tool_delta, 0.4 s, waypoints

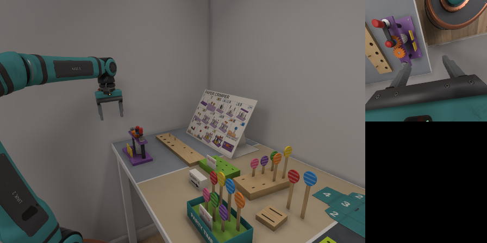R -345 266 944, 0 100 0, -87 0 -49, 80. Base. Camera 1281, -1 31 95, 100 4 0

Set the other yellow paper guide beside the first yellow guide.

R499503494500500500500 B500500500
